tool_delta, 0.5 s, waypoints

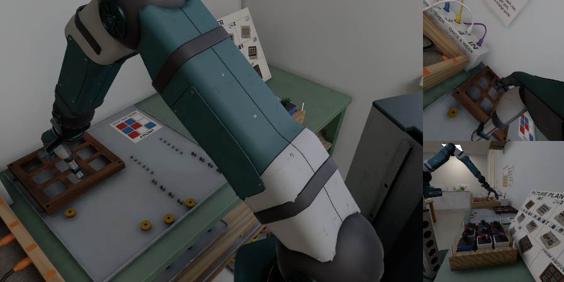R -367 580 597, 0 100 0, -78 0 63, 96, tips 15 -12 123, 21 106 124, 4 106 125. Base. Camera 730, -1 65 76, 100 1 0

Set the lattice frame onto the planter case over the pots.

R499500499500500500500t500500500i500500500m500500500 B526500493
